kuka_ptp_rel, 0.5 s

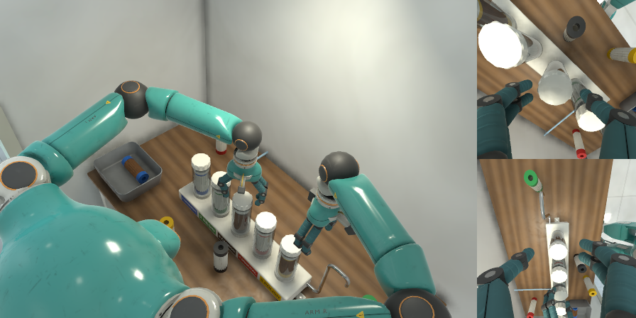R joints 107 85 -86 116 -72 85 64, 399 -274 311, 1 1 -100, -98 20 0, 69, tips 0 -44 145, 12 43 146, -12 43 146. L joints 99 29 -78 87 -87 86 -165, 449 -28 213, 1 1 -100, -46 89 0, 73, tips 0 46 146, 12 -45 146, -12 -45 146. Torso joints 478. Base. Camera -143 -412 1128, 56 38 -73, 60 -80 4

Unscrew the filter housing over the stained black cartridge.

R: GRIP(69.9)
L: PTP_REL {A1 -0.93, A2 -0.26, A3 -0.61, A4 0.15, A5 -0.90, A6 -0.89, A7 -0.18}
L: GRIP(64.1)
L: SET_thumb({thumb_x 0.0, thumb_y -8.3, thumb_z 0.0})
L: SET_index({index_x 0.0, index_y 8.7, index_z -0.8})
L: SET_middle({middle_x 0.0, middle_y 8.7, middle_z -0.8})
